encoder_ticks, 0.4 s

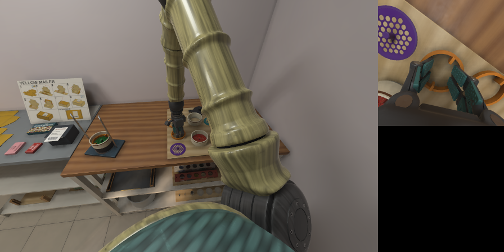R joints 135 13 -18 116 11 -18 79, 612 -443 29, 1 0 -100, 94 -35 0, 53. Torso joints 673. Base. Head -44 43. Camera 110 -58 677, 53 -51 -68, -69 -72 0
3587,2199,1849,3365,2170,1842,2942,53,673,0,0,2048,1548,2537

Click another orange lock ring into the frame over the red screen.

3662,2186,1821,3389,2151,1792,2913,53,673,0,0,2048,1549,2537
